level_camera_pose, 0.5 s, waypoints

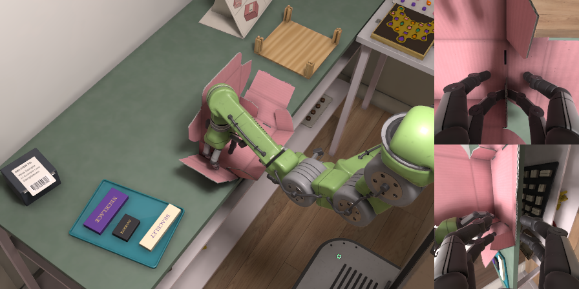R 195 1301 908, -72 50 49, 42 86 -28, 47, tips 19 -32 146, 18 31 146, -18 32 147, -18 -32 147. L 42 1315 948, -1 100 0, -59 0 -81, 55, tips 18 35 147, 18 -35 147, -18 -7 145, -18 7 145. Base. Camera 1365, 2 80 60, 100 -3 0
R549825477428550549542586472047t500500500i500500500m500500500r500500500 L511829487499600500441500419055t500500500i500500500m500500500r500500500 B500500500

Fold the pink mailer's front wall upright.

R540824483429551548542586472047 L510830487500600500441500419055t500500501i500500499m500513495r500487495
